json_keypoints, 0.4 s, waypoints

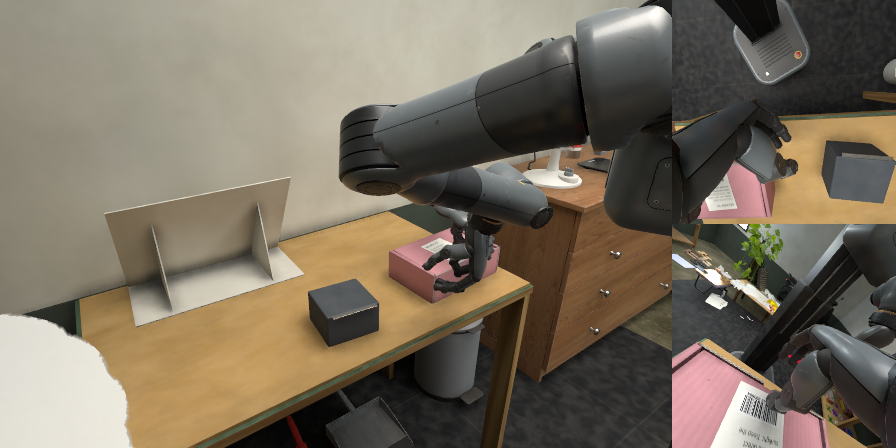R 357 -255 114, -22 9 -97, -89 39 24, 56, tips 17 10 123, 27 83 125, 6 83 125, -13 41 67. L 378 -71 143, 82 14 -55, 54 9 83, 28, tips 17 -24 124, 26 -69 125, 6 -69 124, -13 -40 67. Base. Camera 135 641 592, 51 -75 -41, -83 -55 -3
{"right": {"points": [384.2, -265.6, 230.2, 391.1, -269.8, 104.6, 323.7, -239.9, 122.9], "thumb": [16.9, 10.3, 123.4], "index": [26.8, 82.5, 125.0], "middle": [5.6, 82.9, 124.8], "ring": [-13.1, 40.6, 67.0]}, "left": {"points": [279.7, -87.2, 208.9, 391.4, -68.4, 162.6, 365.2, -72.9, 122.5], "thumb": [16.9, -24.2, 123.9], "index": [25.5, -68.8, 124.8], "middle": [5.6, -68.9, 124.4], "ring": [-13.1, -40.3, 66.9]}, "base": [0.0, 0.0, 0.000]}

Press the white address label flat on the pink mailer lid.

{"right": {"points": [383.8, -265.5, 224.2, 390.7, -269.7, 98.5, 323.0, -239.6, 117.0], "thumb": [17.2, 10.8, 123.6], "index": [27.2, 82.7, 125.1], "middle": [5.6, 83.1, 124.9], "ring": [-13.2, 40.6, 66.5]}, "left": {"points": [280.0, -87.0, 208.8, 391.8, -68.2, 162.6, 365.4, -72.8, 122.2], "thumb": [16.8, -24.4, 124.3], "index": [25.6, -68.7, 124.9], "middle": [5.6, -68.2, 124.4], "ring": [-13.2, -39.8, 66.5]}}
